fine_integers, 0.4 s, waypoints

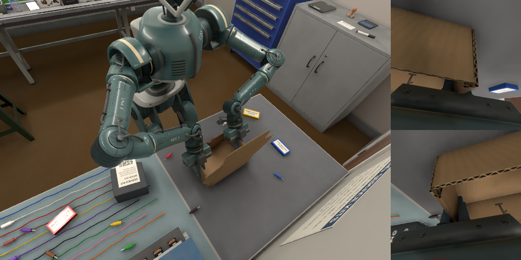R 407 -199 32, 45 -10 -89, 22 97 1, 11. L 455 20 25, 54 -12 -83, 22 98 0, 9. Base. Camera 588 -535 813, -35 49 -79, 74 67 9
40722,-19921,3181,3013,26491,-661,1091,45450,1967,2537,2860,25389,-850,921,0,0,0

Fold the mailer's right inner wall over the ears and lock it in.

40763,-19988,3146,3341,26523,930,605,45502,2045,2464,2830,25225,-880,670,-24,-9,1
